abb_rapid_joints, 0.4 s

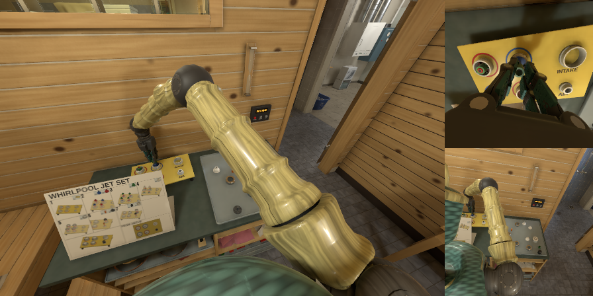R joints 114 -10 27 64 -26 -54 62, 887 118 132, 0 0 -100, -43 -90 0, 17. Torso joints 715. Base. Head -22 40. Camera 129 -32 754, 71 -28 -64, -37 -93 0
MoveAbsJ [113.7,-10.2,27.3,63.9,-25.9,-53.9,61.9], vmax, fine, tool0;
g_MoveTo 16.8;
Set_torso [715.4];
Set_base [0.0,0.0,0.0];
Set_head [-21.7,40.0];

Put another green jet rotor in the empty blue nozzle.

MoveAbsJ [113.1,-10.2,27.2,63.6,-26.3,-53.6,62.0], vmax, fine, tool0;
g_MoveTo 0.3;
Set_head [-21.6,40.0];
